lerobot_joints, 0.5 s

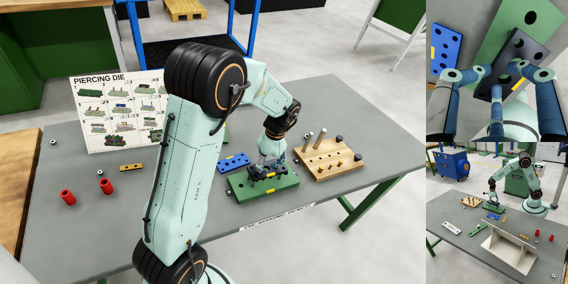R joints 61 15 111 13 48 111, 205 -381 100, 0 -1 -100, -100 0 0, 30, tips 0 -18 145, 21 12 146, -24 13 146. Torso joints 175. Base. Camera -219 -12 759, 64 -25 -73, -33 -94 3
{"j1.pos": 60.6, "j2.pos": 15.3, "j3.pos": 111.4, "j4.pos": 12.7, "j5.pos": 48.2, "j6.pos": 111.2, "grip.pos": 21, "thumb_x.pos": 0.0, "thumb_y.pos": -18.1, "thumb_z.pos": 145.2, "index_x.pos": 20.6, "index_y.pos": 12.4, "index_z.pos": 145.8, "middle_x.pos": -23.5, "middle_y.pos": 13.0, "middle_z.pos": 145.5, "t1.pos": 174.6, "forward.pos": 0.0, "left.pos": 0.0, "turn_left.pos": 0.0}

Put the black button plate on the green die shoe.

{"j1.pos": 58.4, "j2.pos": 16.4, "j3.pos": 110.8, "j4.pos": 7.9, "j5.pos": 48.2, "j6.pos": 116.0, "grip.pos": 11, "thumb_x.pos": -1.0, "thumb_y.pos": 6.0, "thumb_z.pos": 131.2, "index_x.pos": -10.4, "index_y.pos": -6.6, "index_z.pos": 124.8, "middle_x.pos": 10.5, "middle_y.pos": -7.0, "middle_z.pos": 121.5, "t1.pos": 174.7, "forward.pos": -0.1, "left.pos": -0.2, "turn_left.pos": 0.0}
